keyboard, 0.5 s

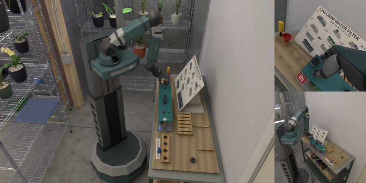R 185 1095 1433, 1 99 14, 100 -2 6, 20, tips 15 22 125, 15 72 125, 7 43 74. Base. Camera 1236, -2 63 77, 100 3 0

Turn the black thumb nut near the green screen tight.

> d20 w29 q3 x1 index 0 4 1
